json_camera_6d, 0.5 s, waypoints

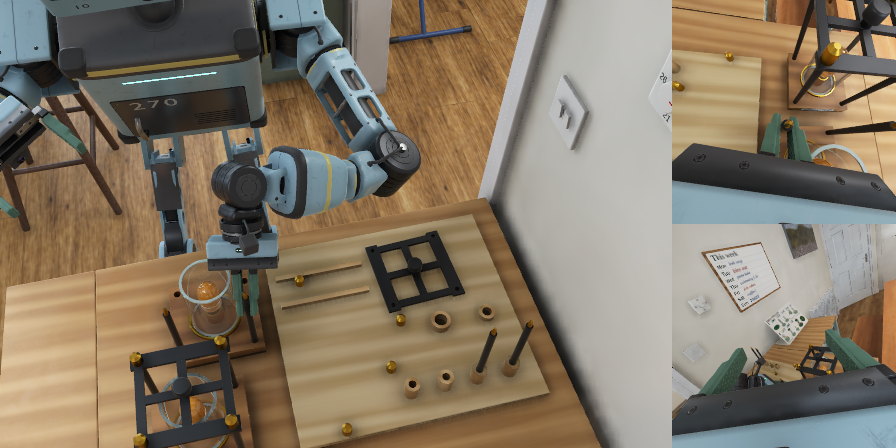R -390 -64 903, 77 54 -32, -63 73 -28, 110. L -147 138 1124, 3 97 26, -100 4 -2, 11. Base. Camera 1134, -1 -59 -81
{"right": {"position": [-0.390, -0.064, 0.903], "rotation": [-0.083, -0.418, -0.905, -0.628, 0.727, -0.278], "gripper": 0.110}, "left": {"position": [-0.147, 0.138, 1.124], "rotation": [0.027, 0.256, -0.966, -0.999, 0.035, -0.018], "gripper": 0.011}, "base": [0.000, 0.000, 0.000]}

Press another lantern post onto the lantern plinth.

{"right": {"position": [-0.391, -0.066, 0.903], "rotation": [-0.083, -0.418, -0.905, -0.628, 0.727, -0.278], "gripper": 0.110}, "left": {"position": [-0.147, 0.136, 1.123], "rotation": [0.028, 0.261, -0.965, -0.999, 0.034, -0.019], "gripper": 0.026}, "base": [0.000, 0.000, 0.000]}
